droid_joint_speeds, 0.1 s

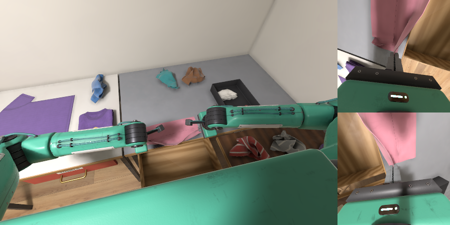R joints 53 60 -88 127 37 -72 -15, 448 -251 865, 32 0 -95, 95 2 32, 2. L joints 56 27 -93 119 36 -90 5, 439 46 865, 31 1 -95, -95 -3 -31, 2. Torso joints 727. Base. Head -12 54. Camera 126 -16 1508, 57 -12 -81, -21 -98 0

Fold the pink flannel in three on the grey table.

[0.24, -0.20, 0.12, -0.45, 0.99, -0.20, -0.51, 0.98, 0.10, -0.03, 0.25, -0.41, 0.83, 0.08, -0.46, 0.97, 0.003, 0.000, 0.000, 0.00, 0.00, 0.00]
